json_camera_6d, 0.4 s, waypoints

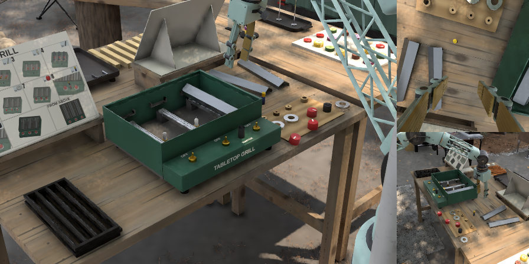R 145 -277 2147, -13 79 59, -68 37 -64, 76. Base. Camera 1043, -2 -86 -51
{"arm": {"position": [0.145, -0.277, 2.147], "rotation": [0.724, 0.488, -0.487, -0.676, 0.366, -0.640], "gripper": 0.076}, "base": [0.000, 0.000, 0.000]}

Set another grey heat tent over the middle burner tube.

{"arm": {"position": [0.191, -0.271, 2.270], "rotation": [0.738, 0.563, -0.372, -0.638, 0.401, -0.657], "gripper": 0.076}, "base": [0.000, 0.000, 0.000]}
